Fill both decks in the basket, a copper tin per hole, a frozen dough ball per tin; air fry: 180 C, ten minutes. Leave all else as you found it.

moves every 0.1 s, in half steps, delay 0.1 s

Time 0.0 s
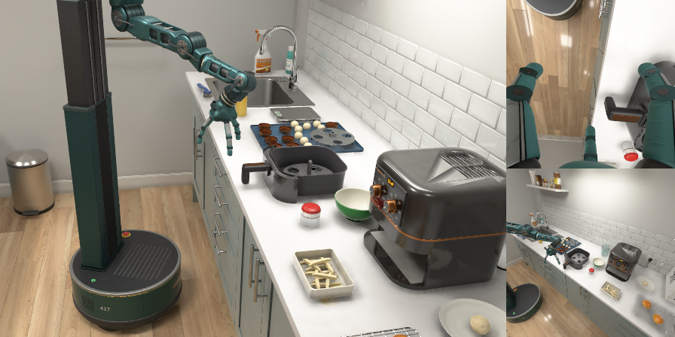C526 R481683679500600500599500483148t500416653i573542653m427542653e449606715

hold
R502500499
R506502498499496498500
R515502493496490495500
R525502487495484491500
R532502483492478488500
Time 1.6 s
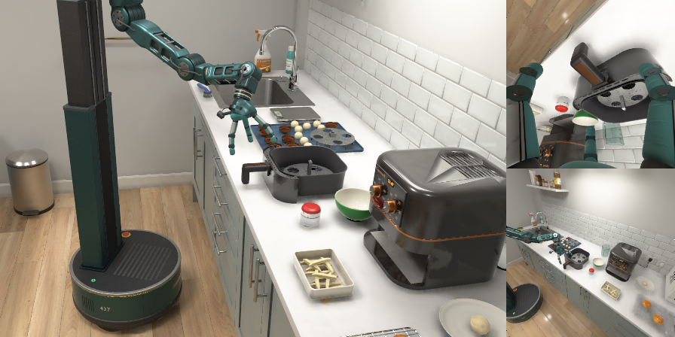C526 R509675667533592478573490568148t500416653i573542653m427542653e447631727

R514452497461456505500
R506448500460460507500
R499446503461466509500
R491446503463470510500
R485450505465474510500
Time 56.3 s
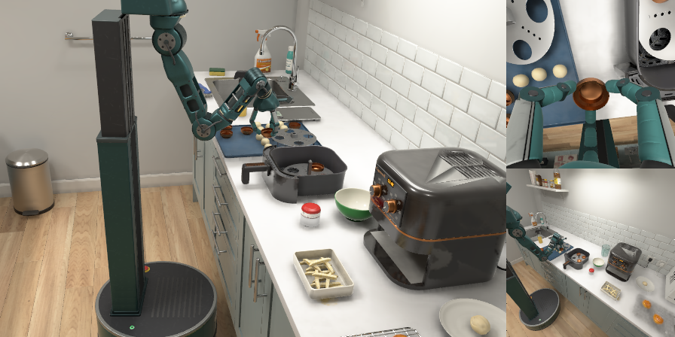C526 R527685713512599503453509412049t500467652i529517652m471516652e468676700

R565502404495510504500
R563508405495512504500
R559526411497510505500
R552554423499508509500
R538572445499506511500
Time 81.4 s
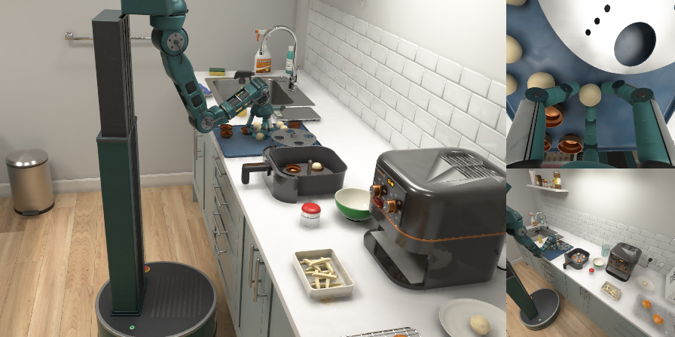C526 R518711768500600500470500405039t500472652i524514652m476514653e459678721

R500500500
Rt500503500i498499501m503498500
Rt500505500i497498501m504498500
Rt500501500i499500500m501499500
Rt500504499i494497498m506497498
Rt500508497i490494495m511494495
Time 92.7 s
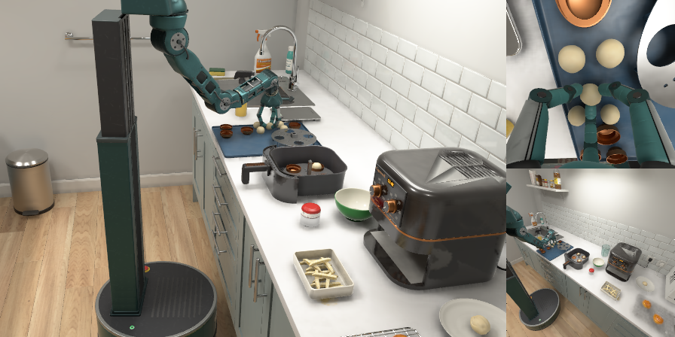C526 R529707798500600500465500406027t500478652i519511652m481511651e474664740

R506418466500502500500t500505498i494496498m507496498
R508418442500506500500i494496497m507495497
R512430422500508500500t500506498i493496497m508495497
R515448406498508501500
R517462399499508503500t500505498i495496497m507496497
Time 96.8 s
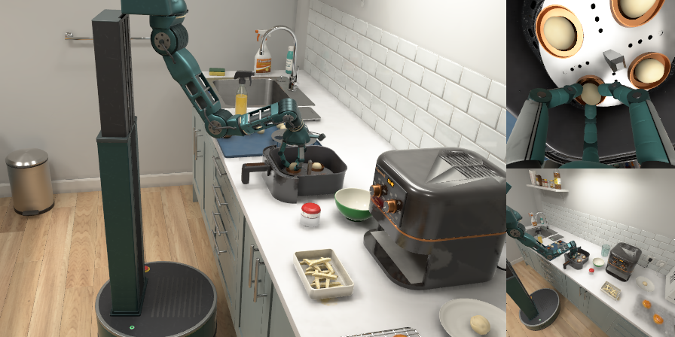C526 R547704683500600500437500422028t500477651i519511652m481511652e478669689

Rt500497500m498501500
Ri502501500m498501500
hold
Rt500497500
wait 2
R501486502
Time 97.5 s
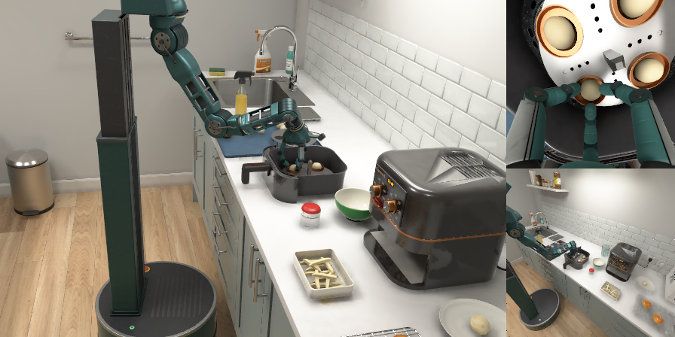C526 R547704683500600500437500422033t500474651i521512652m479512652e478669689

R499460504
R501438523500502500500t500500501i502501500m498501500
R503430554t500499501m497502500
R507438582498504501500i502501501
R507456601i502501501m498501501
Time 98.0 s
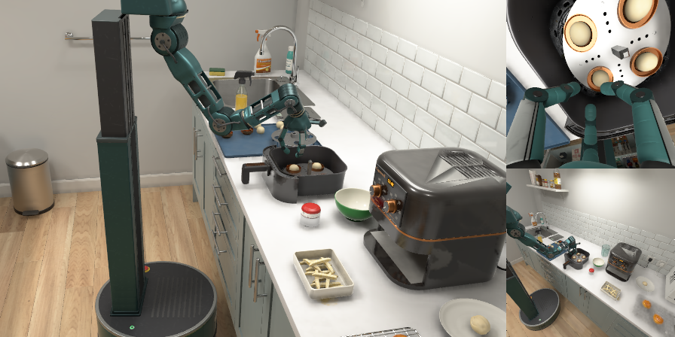C526 R548690693500600500436500423037t500473652i523513652m476514652e482667693

R507472609501504502500
R508484611503506501500
R508490611502506499500
R508496611500506500500
R509500613
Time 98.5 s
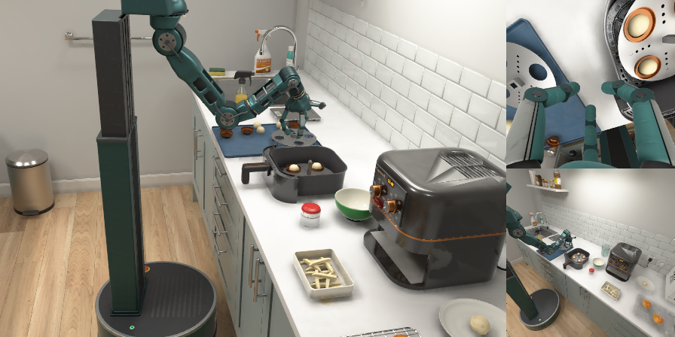C526 R550685720500600500433500426039t500472652i524514652m475514653e484666704

R509504613500504500500
R508508611499506498500
R507512609
R507524607502504499500
R507536603502504499500
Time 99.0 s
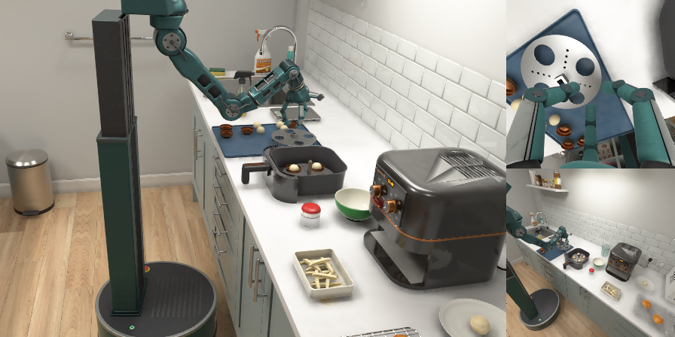C526 R553688752499600500429499429039t500472652i524514652m475514653e486663722

R505548583502504499500
R503554552
R501544523
R499522504
R499504498
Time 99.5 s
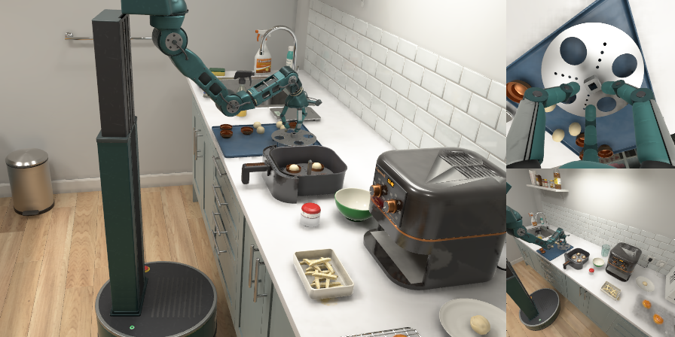C526 R553699765499600500428500430039t500472652i524514652m475514653e484663728

hold
hold
R503514497
R504528494
R503534495
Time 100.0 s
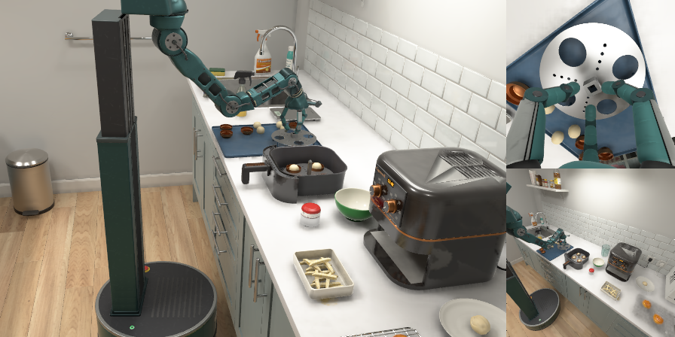C526 R554701765500600500428500430039t500472652i524514652m475514653e483663727

R501530497
R500518500
R498506501
hold
hold
Rt500502501i498499500m503498500
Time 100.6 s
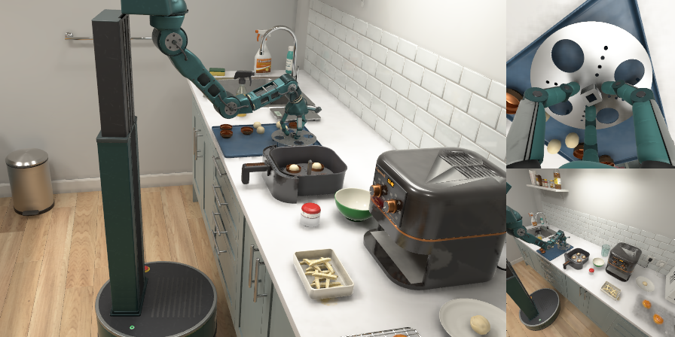C526 R554706764500600500428500430039t500472652i524514652m475514653e482664727

Rt500507501i493496500m508496500
Ri495497500m505497500
Rt500508497i489494496m511494496
Rt500517491i478487487m522487487
Rt500525486i470483479m532482478
Rt500520490i476486485m526485484
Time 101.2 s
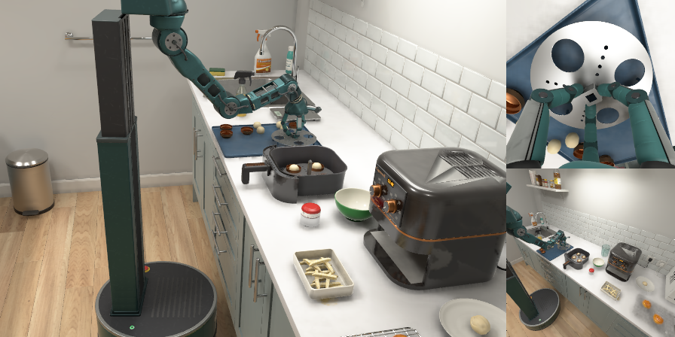C526 R554706764500600500428500430025t500479652i517510651m481511652e482664727

Ri478487486
hold
Rm525485484
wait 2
R500494500
R500474500
R499452498
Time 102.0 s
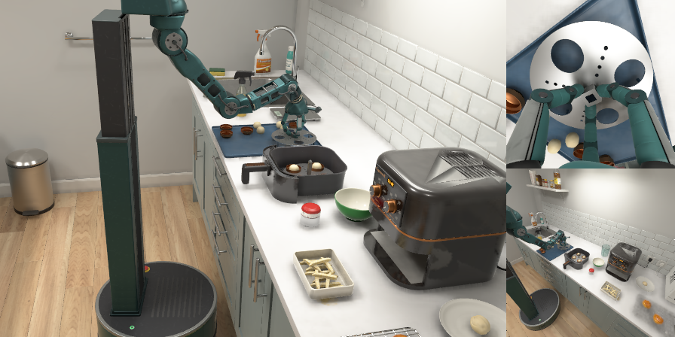C526 R554704764500600500428500430024t500479652i516509651m482510652e483664727

R499432492
R502422480t500521489i476486485m526484482
R504420456t500523487i473485482m530482479
R506430430t500526485i471483479m532480476
R508446411t500527484i469482477m534479474
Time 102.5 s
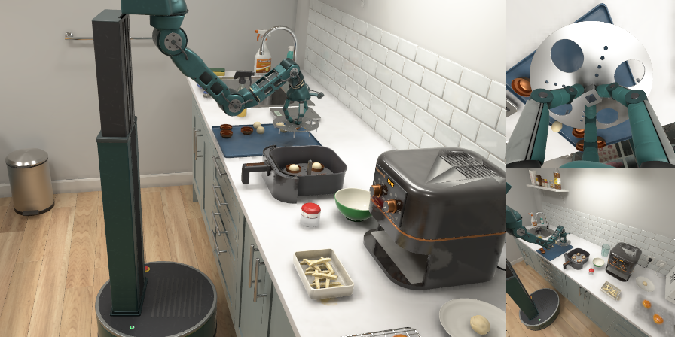C526 R554685756500600501428500430023t500479651i516509651m482510652e488661724

R509462400m534479474
R509476396498502501500m534479474
R510484393i470483478m534479474
R509490394i472484479m534479474
R509494394i477487483m534478473
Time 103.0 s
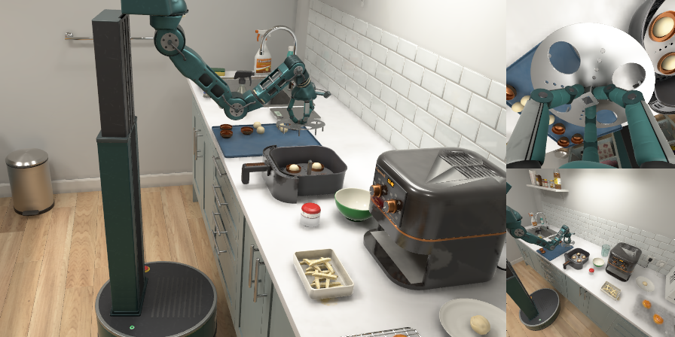C526 R557679728500600500428500431020t500480651i511507649m482510652e491660711

R509496394m534478473
R508498392m534478473
R508498392m534478473
R509500394m533477473
R510500393t499527484i477487484m533477473
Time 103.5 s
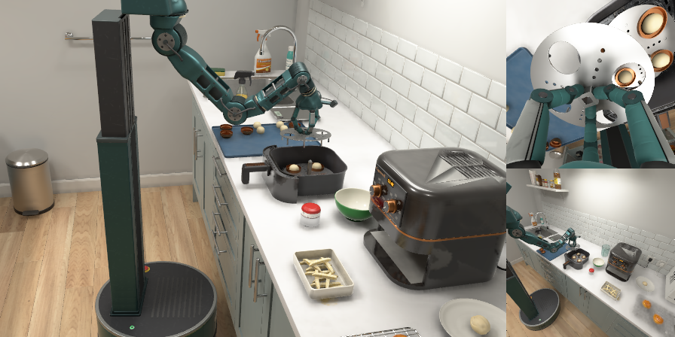C526 R559679699500600500428500431020t500480651i511507649m482510652e492658696

R509502394t499527484m533477473
R509516400t499527484m533476473
R507534413t499527484m533476473
R504546444t499527484m533476472
R502548474t499527484i478487484m533476472
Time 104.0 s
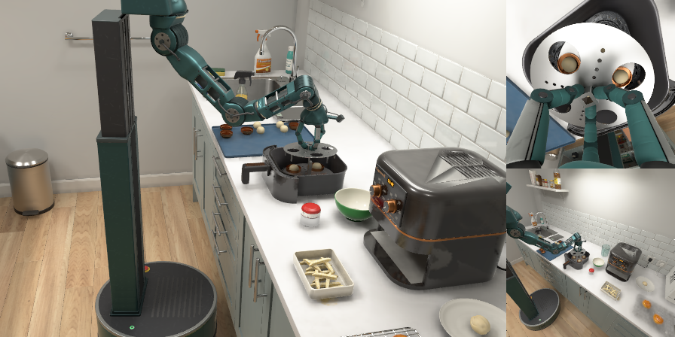C526 R561685676500600500428500431020t500480651i512507649m482510652e492656684

R500532494t499527484m533476472
Rt499528484i478488485m533475472
R499500503t499528483m533475471
Rt499528483m533475471
Rt499528483m533475471
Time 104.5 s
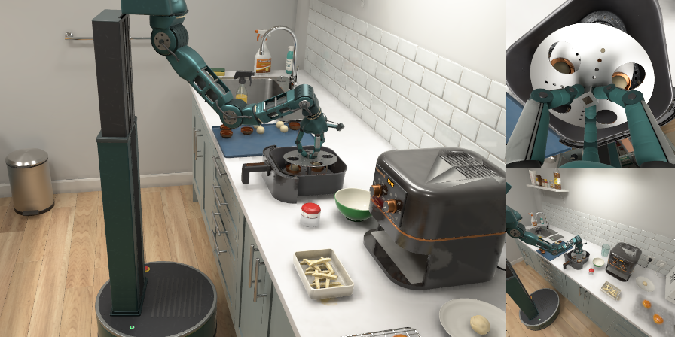C526 R561689675500600500428500431020t500480651i512507649m482510652e491657684

Rt499528484i479488486m533475472
R500498500503500501500t499528483m533475471
R499500498504500501500t499528483m533475471
R501500496507500502500t499528483i480489486m533474471
R502502493509500503500t499528483i480489487m533474471
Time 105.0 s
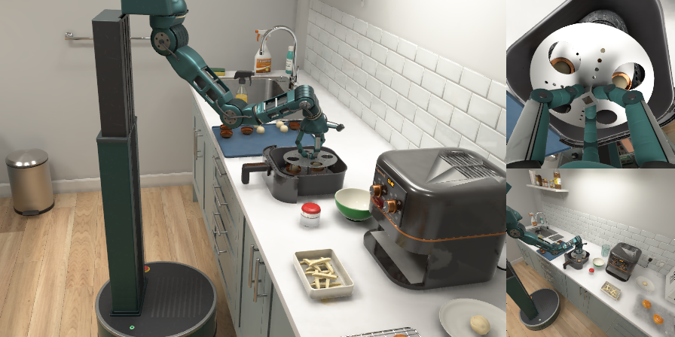C526 R561690675499600503428501431020t500480651i512507649m482510652e491656683

R502502493511500502500t499528483m532474471
R502502493513500502500t499527484m532474472
R500504494509502503500t499527484i481489488m532474471
R501506496507500502500t499528483m532474471
R500510500t499528483i481490488m532474471
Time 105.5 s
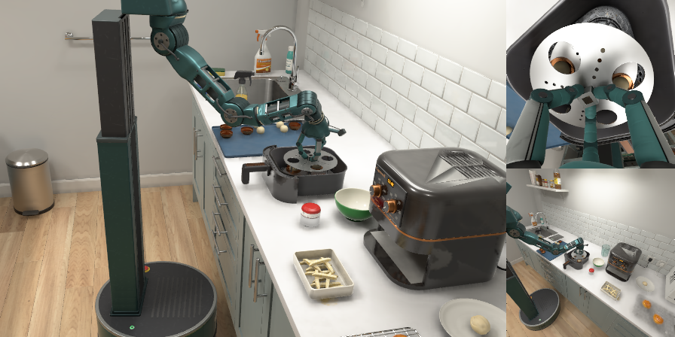C526 R561691673496599512427506432020t500480651i512507649m482510652e492654679

R500514500t499528483m532474471
R500520500t499527484i482490489m532474472
R500522500t499527484m532474472
R500524500t499527483i482490489m532473471
R498524501t499528483m532473471
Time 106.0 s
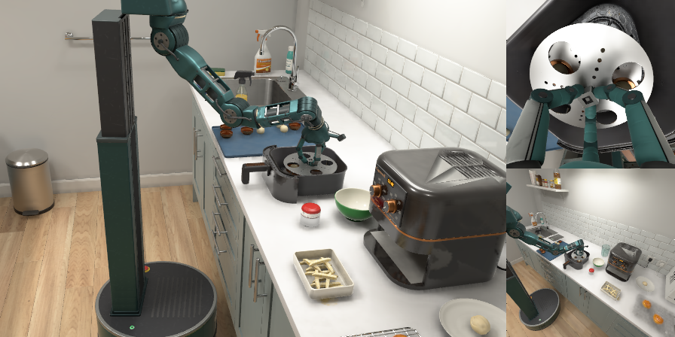C526 R561696673497599512428506431020t500480651i512507650m482510652e491655679

R498518501t498528483i483490489m532473471
R498510501t498527484i483491490m531473471
R500502500t498527484m531473471
Rt498527484m531473471
Rt498527484i484491491m531473472
Rt499515493i492495496m518486489
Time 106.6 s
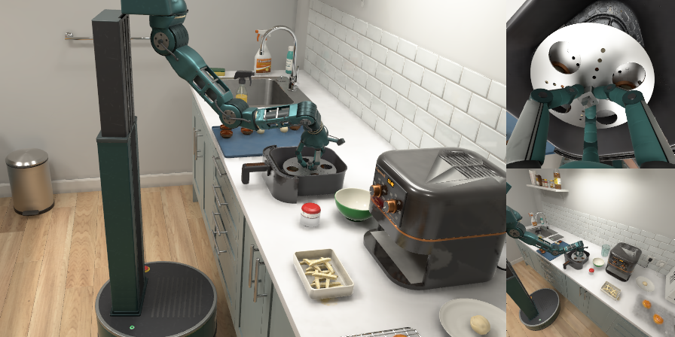C526 R561699673497599512428506431020t500480651i512507650m482510652e491655680

Rt500501500i499500500m501500500
Rt500499500i501500500m499500500
Rt500499500i501501500m499500500
Rt500499499i502501500m499500499
Rt500498499i502501500m499501499
Rt500491500i511507501m493504500
Rt500484500i517510502m486508500
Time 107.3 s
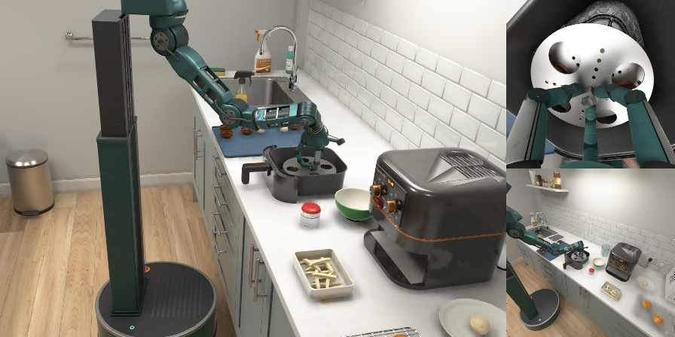C526 R561699673497599512428506431030t500474651i515509650m478513652e491655680

Rt500486501i520512502
Ri520511502m492505500
Ri518510502
Ri515509502
Ri513507502
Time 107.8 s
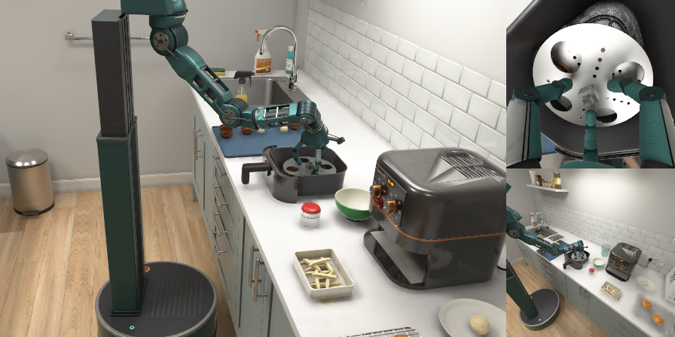C526 R561698674497599512428506431062t500460652i534520651m466520652e491655680

hold
Ri506503502
Ri495497500
R499484503i492495500
R494460508
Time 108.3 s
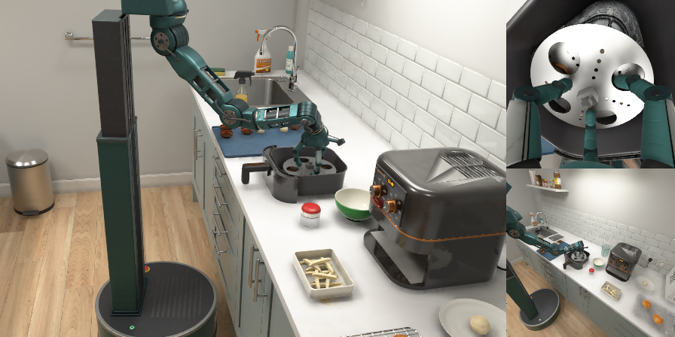C526 R561698673497599512427506431066t500460652i539523653m466520652e491655680

R484448529498498501500i495497500
R469450559498494501500
R458462582497492499500
R451472592497490499500
R448482598498490501500
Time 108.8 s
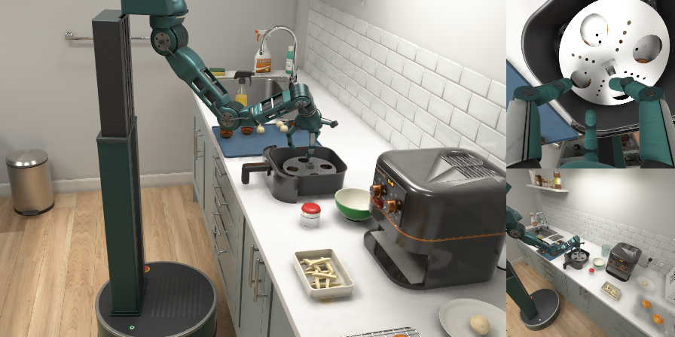C526 R554687686497599510430506428063t500460652i534520653m466520652e488660685

R450486597498490501500
R450490595498490501500
R450494595497490499500
R448496598497490499500
R448498598498490501500
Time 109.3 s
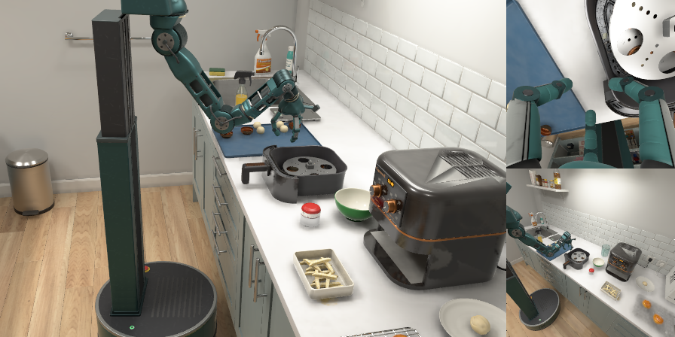C526 R540684715498600507438504421063t500460652i534520653m466520652e479670701

R450498597498490501500
R450500595498490501500
R450500595499490498500
R450502595499490498500
R448504598497490499500
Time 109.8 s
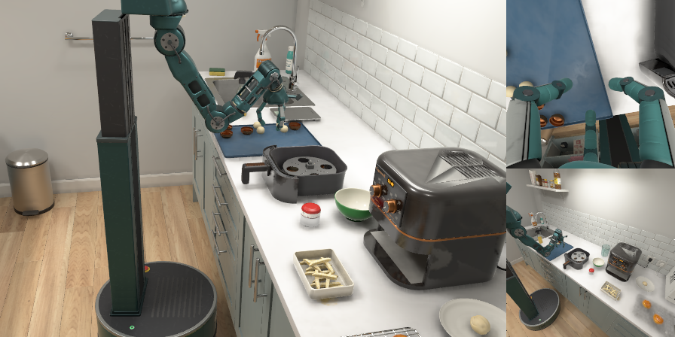C526 R526684740498600505446503416063t500460652i534520653m466520652e472674713

R448508598497490499500
R450512595497490499500
R450516595498490501500
R452520594498490501500
R451526592499492498500
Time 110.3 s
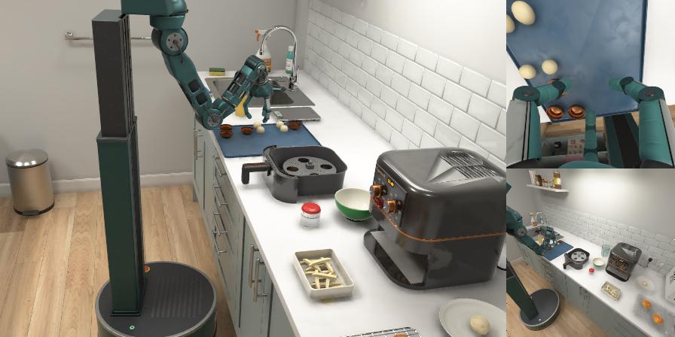C526 R513688766499600501454500411063t500460652i534520653m466520652e464675725

R453538587499492498500
R457552580499492498500
R466560562499492498500
R481558536
R492544515
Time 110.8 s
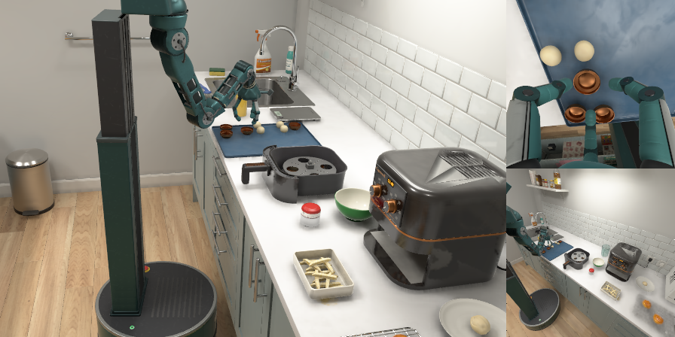C526 R503701784500600499460500409063t500460652i534520653m466520652e456677729

R499520503
hold
hold
R500500500
R500508500
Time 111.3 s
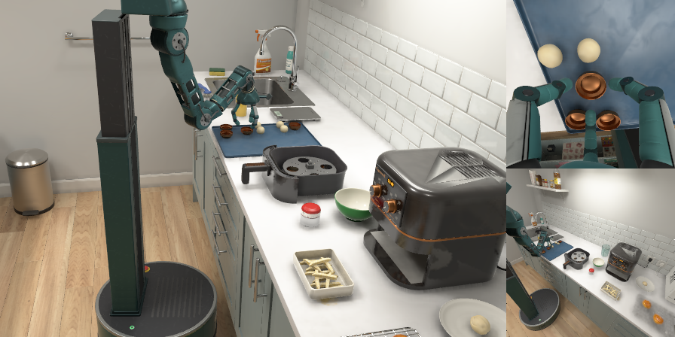C526 R503704785500600500459500409063t500460652i534520653m466520652e455678728

R501520497
R501530497
R501532497
R500524500
R500512500
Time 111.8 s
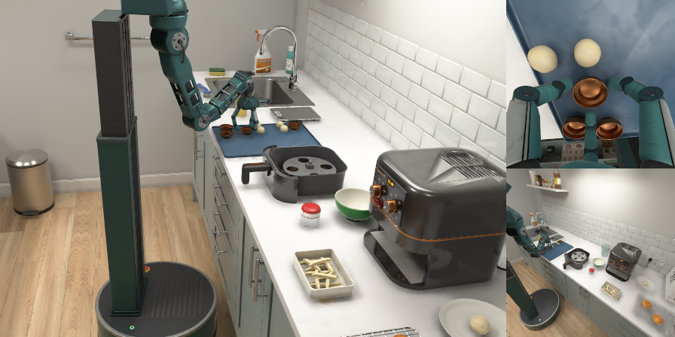C526 R503710784500600500459500409063t500460652i534520653m466520652e453679726

hold
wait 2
Rt500505500i495497500m504498500
hold
Rt500505500i495497500
Rt500501500i499499499m501500500
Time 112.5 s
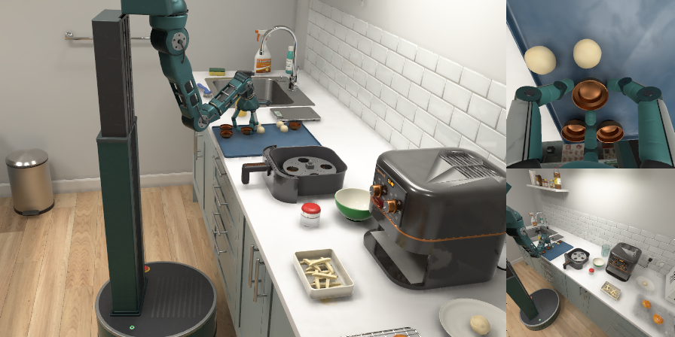C526 R503710784500600500459500409055t500464652i531518653m469518652e453679725

Rt500508498i489494496m510494497
Rt500516495i480488492m520489493
Rt500521492i474485488m525485489
Rt500519493i477487490m523487490
Rt500516494i480488491m520488491
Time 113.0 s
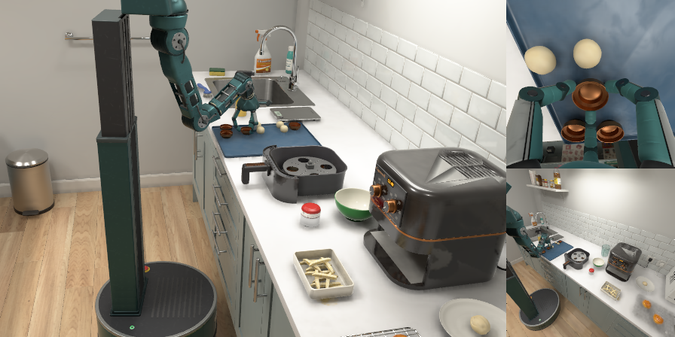C526 R503711784500600500459500409049t500467652i528516652m471517652e453679725

Rt500514495i481489493m518489493
Ri483490493m517490493
Rt500513496i483490494m516490494
R502484499i484490494m516491494
R501458497t500512496
R510434486i484491494m515491494
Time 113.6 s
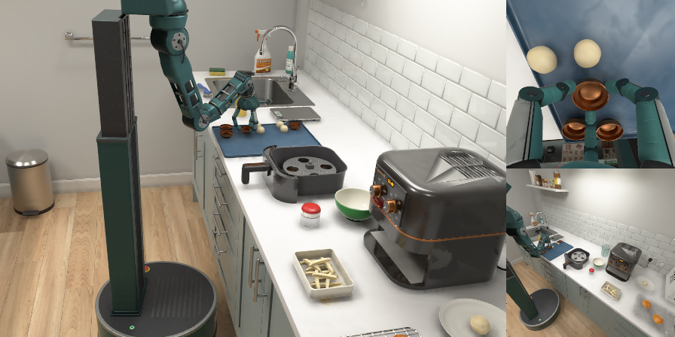C526 R504708784500600500459500409050t500467652i528516652m471517652e453679726

R525418466m515491495
R540420444
R552436428
R559452417499502503500
R561464412
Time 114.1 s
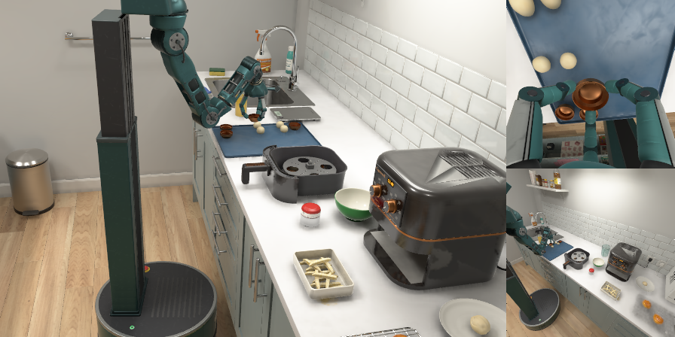C526 R514689769500600501459500409050t500467652i528516652m471517652e465675726

R562474409
R562482409
R564486409
R564490409499502498500t500511496i485491494m515491494
R565494406
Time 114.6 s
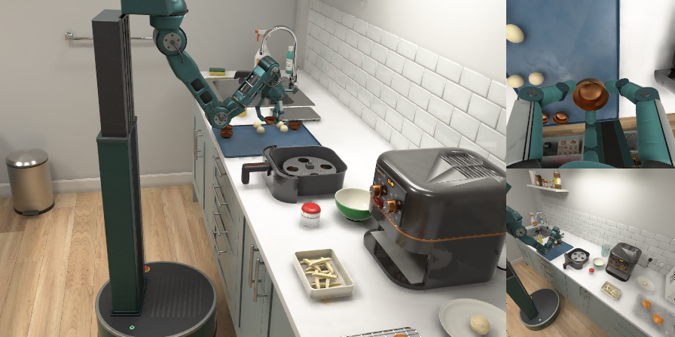C526 R531684745500600501458500409050t500467652i528516652m471517652e476671716

R564496407
R564498409498502501500t500513496i484491494m516490494
R564500409t500514496i482490493m517490493
R564502409m518489493
R564502409m517489493
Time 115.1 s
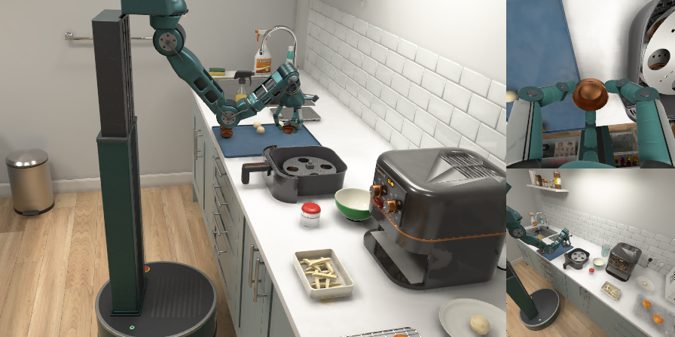C526 R548684720499600500457500410050t500467652i528516652m471517652e487664704

R564504409499502498500
R564504409t500513496i483490494m516490494
R564508409
R564510409t500512496i484491494m515490494
R562516409500502500500
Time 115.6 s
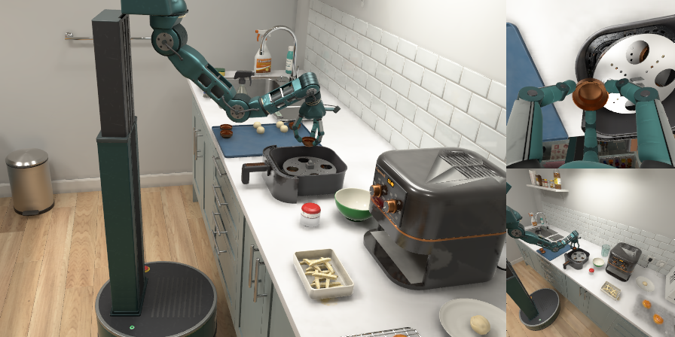C526 R565686695500600500456500410050t500467652i528516652m471517652e497652692

R562522414i485491494m515491494
R551530426
R537538447
R521534470
R509518489
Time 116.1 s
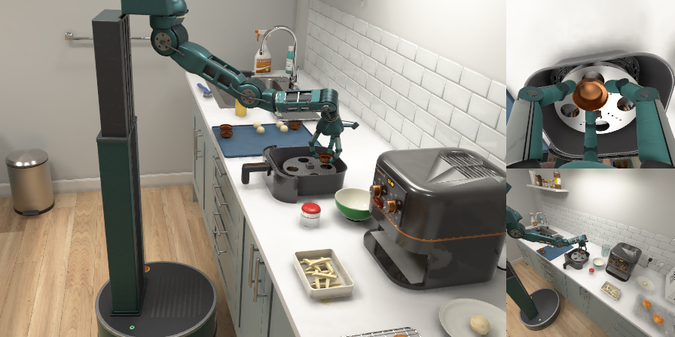C526 R576693678499600500456500410050t500467652i528516652m471517652e506635682

hold
hold
hold
hold
R501512502
